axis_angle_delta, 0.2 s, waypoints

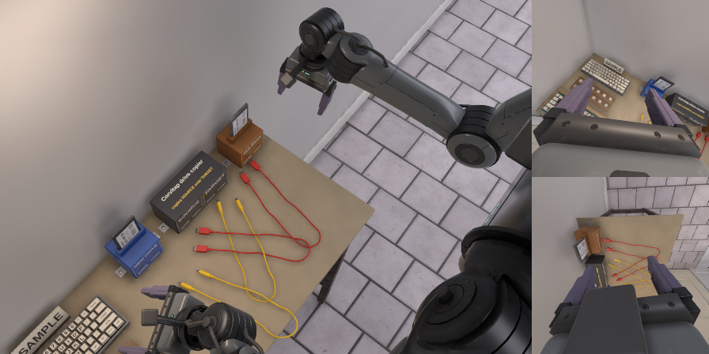R 537 -161 1172, 6 9 -99, -98 -18 -8, 94. L 434 432 1213, 72 34 -61, 42 -91 0, 94. Base. Camera 138 467 2144, 30 -37 -88, -76 -64 2

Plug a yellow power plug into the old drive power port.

right position: -0.1 -0.3 0.0; rotation: -0.88 0.47 -0.13 0.1
left position: 0.0 -0.2 -0.1; rotation: -0.90 0.31 0.29 0.1
base: -1.1 -2.6 -4.4
